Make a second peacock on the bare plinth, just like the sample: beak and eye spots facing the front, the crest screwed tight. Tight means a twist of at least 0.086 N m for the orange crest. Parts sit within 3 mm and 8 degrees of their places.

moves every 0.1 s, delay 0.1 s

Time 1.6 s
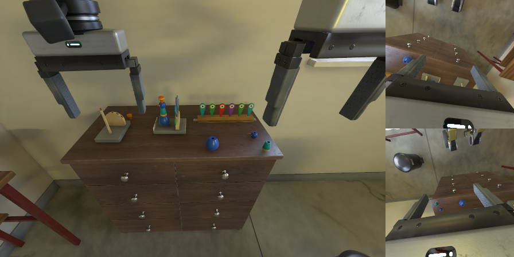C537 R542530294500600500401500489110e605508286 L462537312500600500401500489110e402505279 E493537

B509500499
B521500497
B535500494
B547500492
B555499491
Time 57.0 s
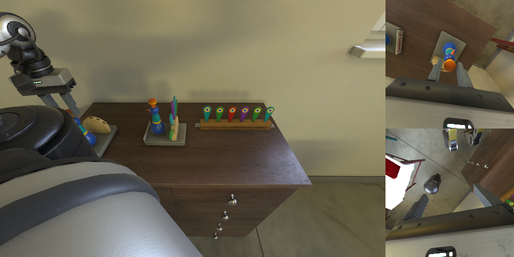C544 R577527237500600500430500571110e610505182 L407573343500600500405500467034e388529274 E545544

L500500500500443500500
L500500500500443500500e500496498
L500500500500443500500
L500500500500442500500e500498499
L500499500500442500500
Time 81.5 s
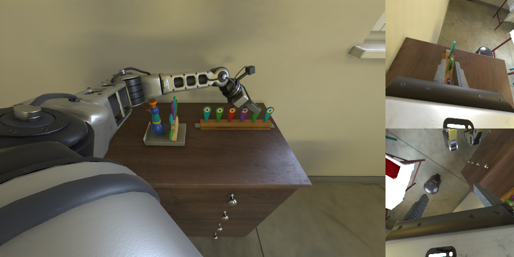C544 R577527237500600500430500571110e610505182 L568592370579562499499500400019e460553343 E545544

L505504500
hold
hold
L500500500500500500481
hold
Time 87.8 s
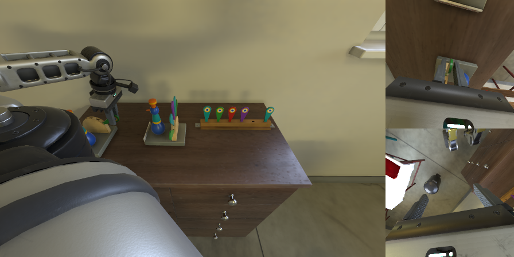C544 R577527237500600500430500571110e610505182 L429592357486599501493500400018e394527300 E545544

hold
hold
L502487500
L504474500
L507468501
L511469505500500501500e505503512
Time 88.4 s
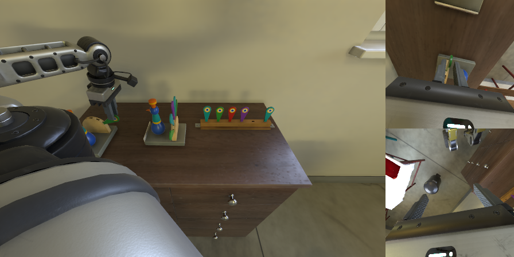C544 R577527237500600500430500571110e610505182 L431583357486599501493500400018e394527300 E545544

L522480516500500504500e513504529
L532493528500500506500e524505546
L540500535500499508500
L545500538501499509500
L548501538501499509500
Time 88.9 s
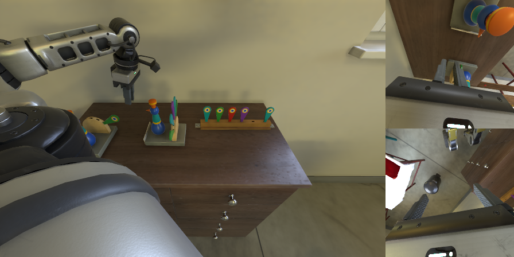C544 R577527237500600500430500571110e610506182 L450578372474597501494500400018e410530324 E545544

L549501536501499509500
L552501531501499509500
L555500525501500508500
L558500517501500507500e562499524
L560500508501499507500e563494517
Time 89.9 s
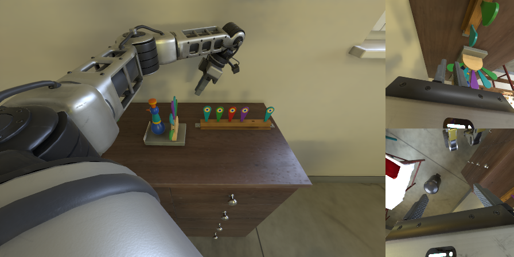C544 R577527237500600500430500571110e609505182 L513578380452588502497500400018e476529345 E545544

L554502478e553497487
L546504481500500501500e545496484
L534506486e536495485
L516511493500500501500e518498490
L501514499
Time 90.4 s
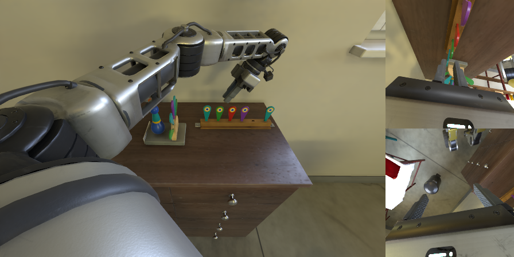C544 R577526237500600500430500571110e609505183 L534580371449586501498500400018e497527337 E545544

L497511500
hold
L500500500
hold
hold
L496507500
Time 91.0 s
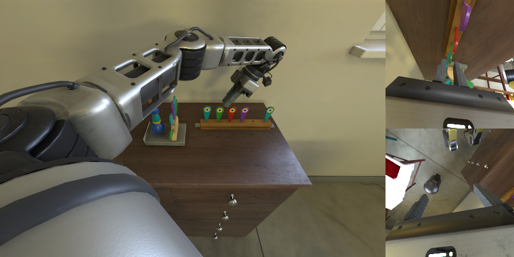C544 R577527237500600500430500571110e610505182 L533584371450586501498500400018e497529338 E545544

L492515500
L489520501
L488520500
L490516500
L494511500
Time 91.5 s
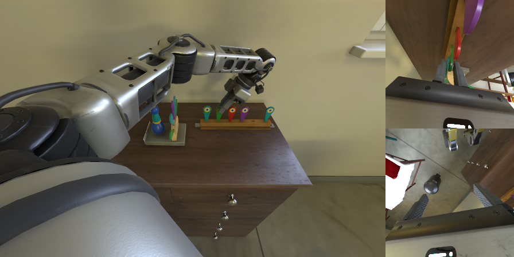C544 R577527237500600500430500571110e610505182 L528593371450586501498500400018e491533340 E545544

L497506500
hold
hold
L500499500500500500482
hold
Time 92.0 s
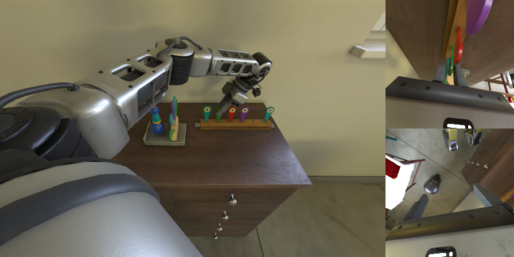C544 R577527237500600500430500571110e610505182 L527594371450586501498500400005e490533341 E545544

L500500500
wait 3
L500489500
L500477500500500498500
L501468500500500490500
L501463500500500482500
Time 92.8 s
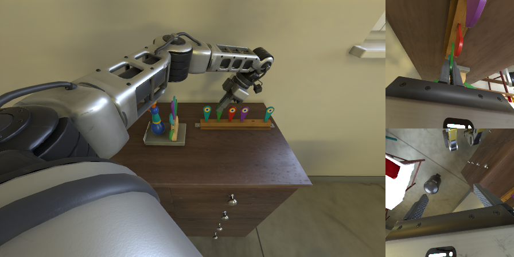C544 R577527237500600500430500571110e609505182 L527588371452588501498500400004e486528342 E545544

L498458502500500473500
L493456505499500468500
L477464512499500471500
L460476520499501477500
L450488525499501484500
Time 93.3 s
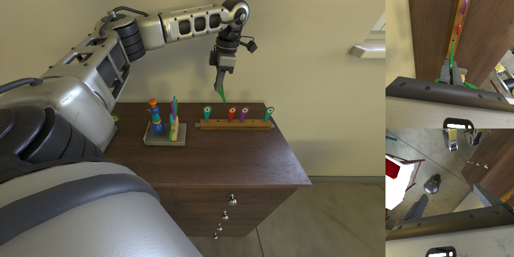C544 R577527237500600500430500571110e610505182 L520567375501600501497501400004e451524345 E545544

L445496527500500490500
L443499525500500492500
L442500522500501492500
L440500516500501493500
L439500509499500493500
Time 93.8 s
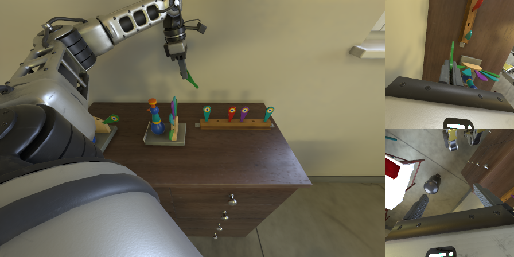C544 R577527237500600500430500571110e610505182 L489564389521598500496501400004e427528337 E545544

L439500499499500493500
L439500490500501494500
L441499481500501495500
Re500500501 L443500473499500495500e465511463
L446500468499500495500
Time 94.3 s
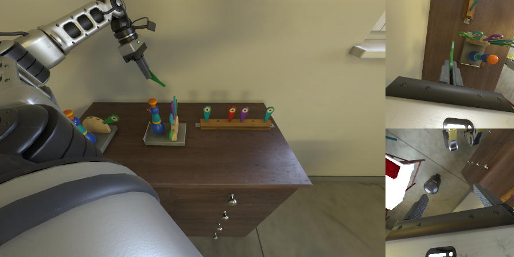C544 R577527237500600500430500571110e610505182 L455564385533594499495501400004e406533320 E545544

L448500465499501496500
L447502466499501497500
L446506469499501496500
L444511475499501496500e484493463
L442515481500500496500e488484471
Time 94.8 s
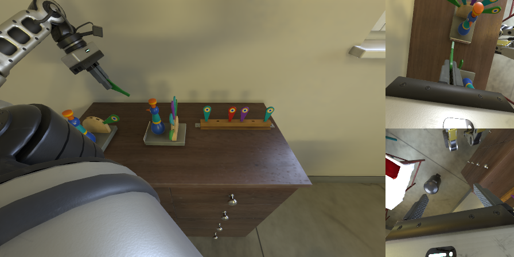C544 R577527237500600500430500571110e610505182 L425566367541591498494500400004e393535298 E545544

L442519487500500497500
L442523492500501497500
L443526495500501497500
L445526496500500498500
L453523496499500499500
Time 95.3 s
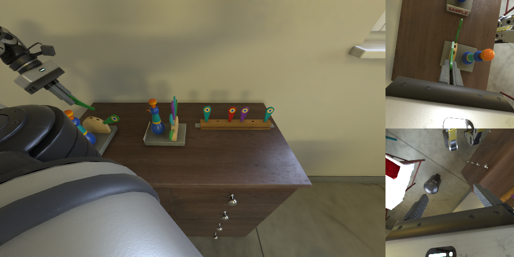C544 R577527237500600500430500571110e610505182 L393578362548588497493501400004e393534298 E545544

L464519498499501499500
L483517499500501500500
L500515499
L504509499
hold
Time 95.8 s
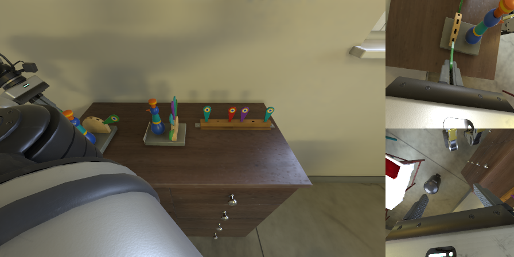C544 R577527237500600500430500571110e610505182 L381588361549587497493500400004e396536304 E545544

hold
L501500501
hold
hold
hold
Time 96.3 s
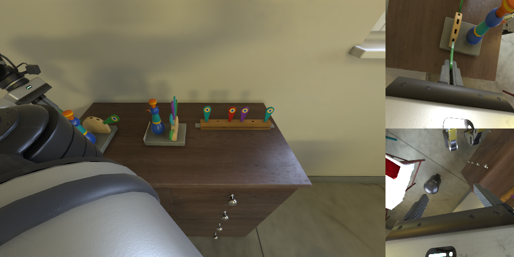C544 R577527237500600500430500571110e610505182 L381588361549587497493500400004e396536304 E545544

L502501500500500499500
L504502500
L505502500
L505502500
L504503500
L505503500
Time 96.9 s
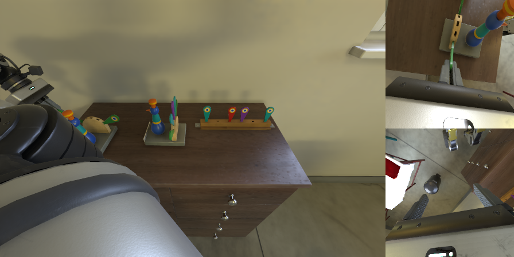C544 R577527237500600500430500571110e610505182 L383589361550587497493500400004e395537302 E545544

L505503500
L505503500
L505503500
L505502500
L505502500
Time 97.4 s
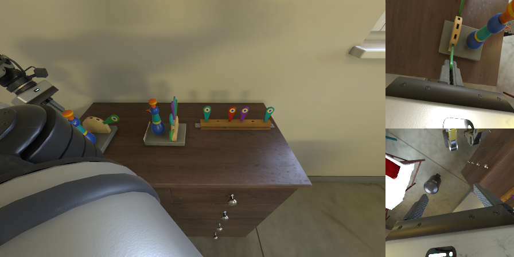C544 R577527237500600500430500571110e610505182 L386591361550587497493500400004e394538300 E545544

L505503499
L504503499
hold
hold
L500500500500500500500
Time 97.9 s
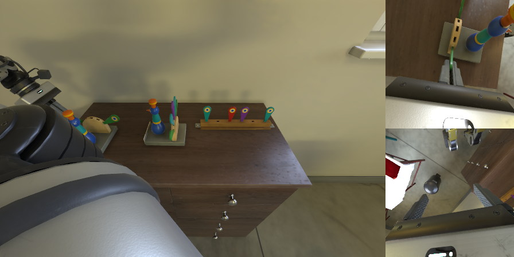C544 R577527237500600500430500571110e610505182 L388591360550587497493501400004e393538298 E545544

hold
hold
hold
hold
L500500500500500500514
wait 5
L494489501500501500500
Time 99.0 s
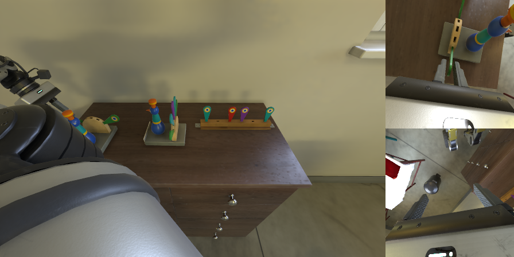C544 R577527237500600500430500571110e610505182 L388591360550587497493501400018e393538298 E545544

L489478501
L487473502500499500500
L491474504500497500500
L509483510499490501500
L530493516499483502500
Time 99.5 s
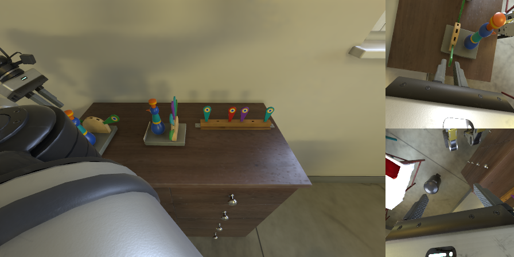C544 R577527237500600500430500571110e610505182 L387579364549587501503500400018e394533301 E545544

L545498521500478501500e491506475
L554500525500474501500e494507477
L557500526500472501500e496503484
L557500526500471501500
L557500526500471501500
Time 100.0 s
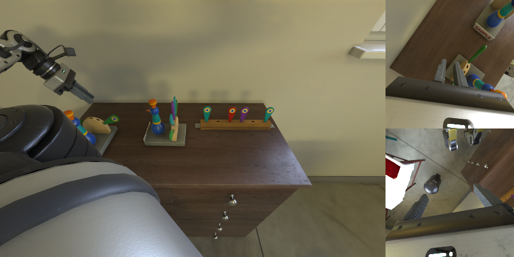C544 R577527237500600500430500571110e610506182 L414579376541589522547500412018e391534292 E545544

L557500526500472501500e503492513
L557500525499472501500e507493522
L557500525499471501500
L557500522498471501500
L557500519497471501500
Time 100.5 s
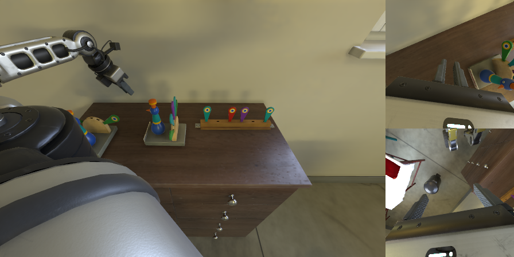C544 R577527237500600500430500571110e610506182 L445579389522590537586501448018e397529306 E545544

L558501515496470501500
L559501511495470501500
L559500506493470501500
L559500502491470500500
L560501498489470499500
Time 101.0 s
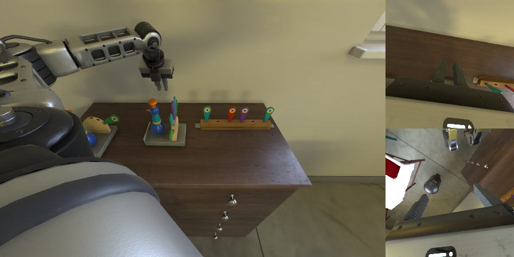C544 R577527237500600500430500571110e610505182 L478579393499595531600500502018e421533333 E545544

L561501493488470498500e562504534
L562500489488471496500e560501525
L562499486488472495500e558501518
L562501483487472493500e555503512
L563500482487472491500e549503506
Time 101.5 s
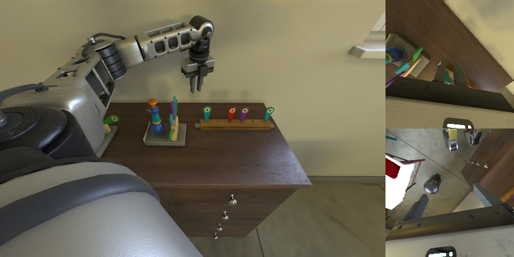C544 R577527237500600500430500571110e610505182 L516579385498600502580500560018e454534346 E545544

L563500482488472489500
L564500482490472488500
L565500483491472486500
L565499484492472485500
L564499485494472485500
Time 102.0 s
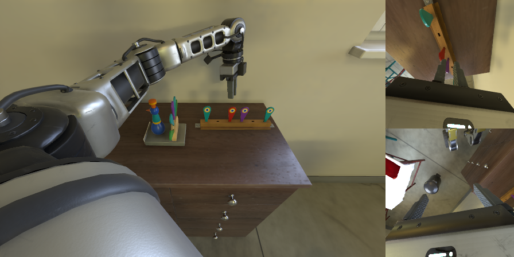C544 R577527237500600500430500571110e610505182 L548579376522597489543501590018e475537345 E545544

L562499486496473485500
L554501489497476485500
L543504493499480486500
L527509497500487490500
L513513500500494494500
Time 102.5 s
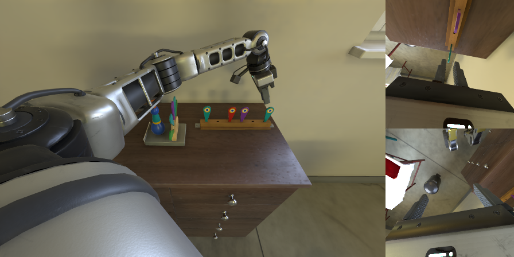C544 R577527237500600500430500571110e610505182 L574581370548588497504501600018e483543343 E545544

L504510501
hold
L500500501501500500500
hold
L500500500
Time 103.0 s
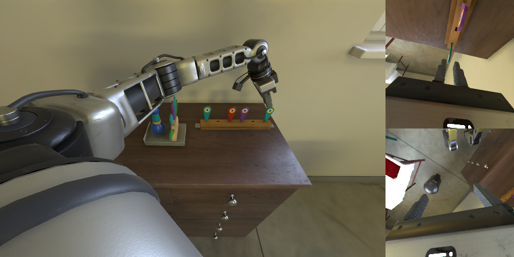C544 R577527237500600500430500571110e610506182 L576584370550587499502500600018e483544342 E545544

hold
L500501500
L504508500
L508515500
L511519500
L511519500
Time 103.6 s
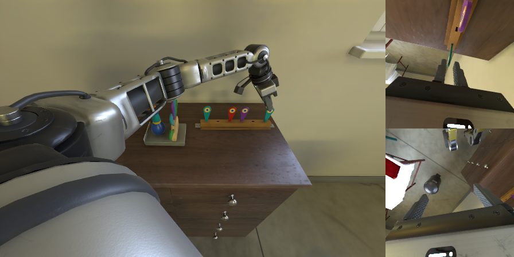C544 R577527237500600500430500571110e610506182 L579589370550587499502500600018e486546341 E545544

L509516500
L506511500
L503506500
hold
hold
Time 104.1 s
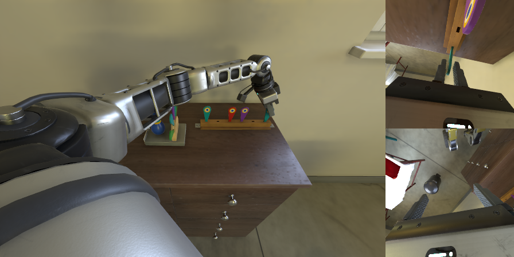C544 R577527237500600500430500571110e610505182 L582595370550587499502500600018e489548339 E545544

L500500500500499500482
hold
L500500500500500500500
hold
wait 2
L500489500
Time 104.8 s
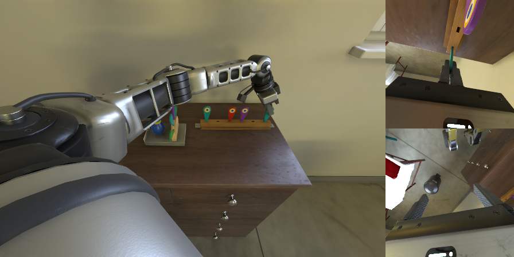C544 R577527237500600500430500571110e610506182 L582595370550587499502500600004e489548339 E545544

L500476500
L499463500
L496456500
L487452502500501500500
L477453505
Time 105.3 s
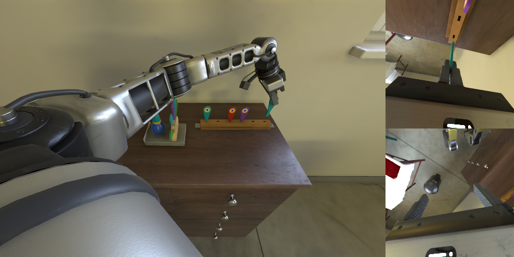C544 R577527237500600500430500571110e610506182 L580577370550587499502500600004e487540342 E545544

L461465511500501501500
L446481517
L439493520499501501500
L437499520499501502500
L437501519
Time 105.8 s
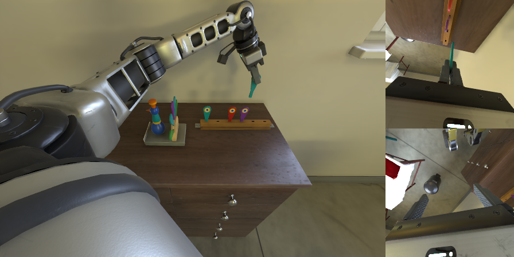C544 R577527237500600500430500571110e610506182 L554564379549587499503500600004e464537346 E545544

L437501517500501502500
L436501514500501503500
L435501511500501504500
L434501505500501504500
L434501500499500505500
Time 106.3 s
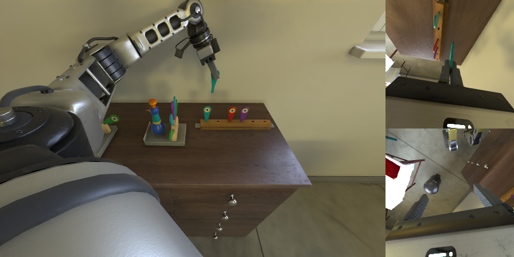C544 R577527237500600500430500571110e610506182 L518564387544590498505500600004e439536342 E545544

L434501494499500506500
L435501488500501507500
L436500483500501508500
L437500478500501508500
L438501474500501509500
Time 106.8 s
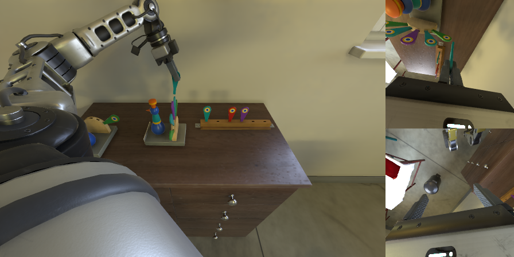C544 R577527237500600500430500571110e610506182 L482564382533594498505500600004e415531329 E545544

L439501470500501509500e463488462
L440501469500501509500
L441501468499500509500
L441503469499500510500
L442506472500501511500e480491457
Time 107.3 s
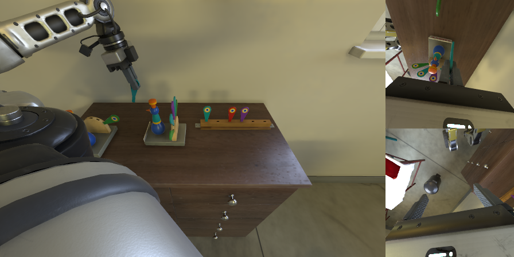C544 R577527237500600500430500571110e610505182 L448565365516599499506500600004e397523305 E545544

L450514479500501511500
L460522487500500510500
L473524495500500507500
L485520499
L494511500
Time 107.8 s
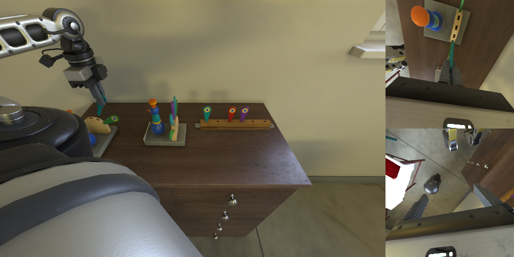C544 R577527237500600500430500571110e610505182 L425575358500600499508501600004e392521293 E545544

hold
L500500500
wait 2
L500501500
L499503501
L498505501
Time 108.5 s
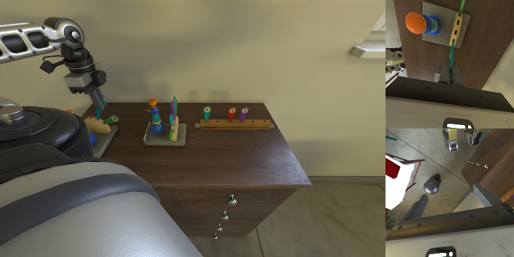C544 R577527237500600500430500571110e610505182 L424577358500600500507500600004e392521293 E545544

L497505500
L497504500
L497504500
L497505500
L497505500
